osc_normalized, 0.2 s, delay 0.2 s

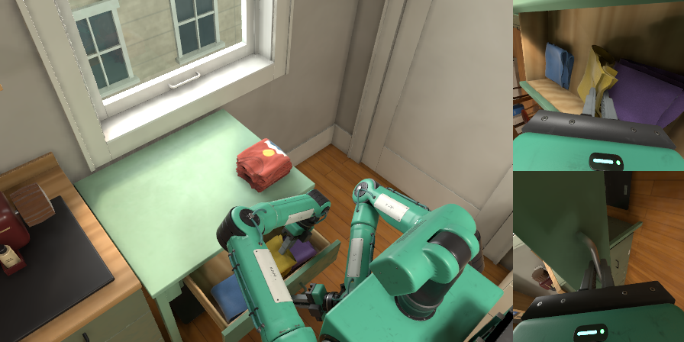R 345 9 672, 74 43 -52, -57 -1 -82, 10. L 487 -76 709, 3 58 -81, 3 -81 -58, 11. Base. Camera -13 468 1912, 52 -43 -74, -64 -77 1

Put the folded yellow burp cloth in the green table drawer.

[0.000, 0.000, 0.000, 0.000, 0.000, 0.000, 1.00, 0.000, -0.020, -0.020, 0.025, -0.004, -0.003, 0.89, 0.000, 0.000, 0.000]
